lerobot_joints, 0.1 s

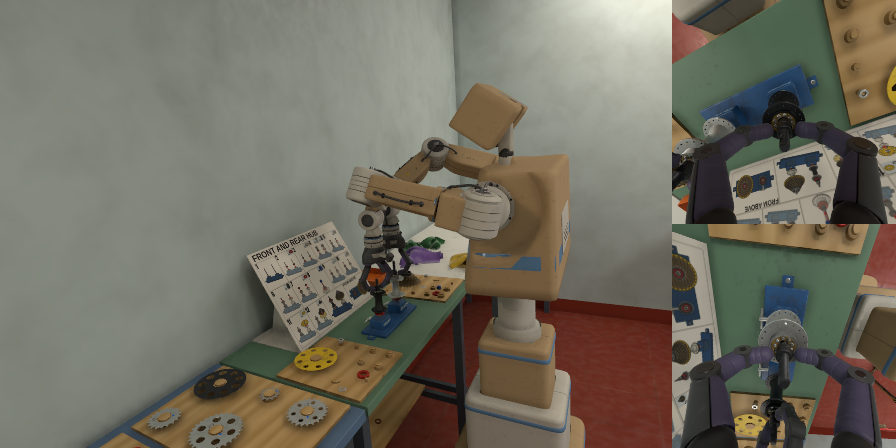R joints 116 -8 -127 83 -53 28 -1, 403 -57 945, 0 0 -100, -100 -6 0, 21, tips 0 -19 130, 0 19 131. L joints 106 -1 -112 81 -70 17 60, 405 73 937, 0 0 -100, 38 93 0, 22, tips 0 20 130, 0 -19 130. Torso joints 519. Base. Camera -199 1174 1426, 54 -81 -20, -84 -53 -11
{"right_j1.pos": 115.7, "right_j2.pos": -7.8, "right_j3.pos": -126.5, "right_j4.pos": 83.5, "right_j5.pos": -52.6, "right_j6.pos": 28.5, "right_j7.pos": -0.5, "right_grip.pos": 17, "right_thumb_x.pos": 0.0, "right_thumb_y.pos": -19.4, "right_thumb_z.pos": 129.5, "right_index_x.pos": 0.0, "right_index_y.pos": 18.7, "right_index_z.pos": 130.7, "left_j1.pos": 105.7, "left_j2.pos": -1.1, "left_j3.pos": -111.7, "left_j4.pos": 81.5, "left_j5.pos": -70.4, "left_j6.pos": 17.4, "left_j7.pos": 60.5, "left_grip.pos": 17, "left_thumb_x.pos": 0.0, "left_thumb_y.pos": 19.5, "left_thumb_z.pos": 130.2, "left_index_x.pos": 0.0, "left_index_y.pos": -18.8, "left_index_z.pos": 130.1, "t1.pos": 519.1, "forward.pos": 0.0, "left.pos": 0.0, "turn_left.pos": 0.0}

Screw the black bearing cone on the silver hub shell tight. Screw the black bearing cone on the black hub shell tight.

{"right_j1.pos": 116.1, "right_j2.pos": -8.0, "right_j3.pos": -127.3, "right_j4.pos": 83.9, "right_j5.pos": -51.7, "right_j6.pos": 28.6, "right_j7.pos": -28.9, "right_grip.pos": 17, "right_thumb_x.pos": 0.0, "right_thumb_y.pos": -19.5, "right_thumb_z.pos": 129.5, "right_index_x.pos": 0.0, "right_index_y.pos": 18.5, "right_index_z.pos": 130.8, "left_j1.pos": 105.4, "left_j2.pos": -1.1, "left_j3.pos": -111.3, "left_j4.pos": 81.0, "left_j5.pos": -71.0, "left_j6.pos": 17.2, "left_j7.pos": 89.3, "left_grip.pos": 17, "left_thumb_x.pos": 0.0, "left_thumb_y.pos": 19.4, "left_thumb_z.pos": 130.3, "left_index_x.pos": 0.0, "left_index_y.pos": -18.1, "left_index_z.pos": 129.9, "t1.pos": 519.1, "forward.pos": 0.0, "left.pos": 0.0, "turn_left.pos": 0.0}
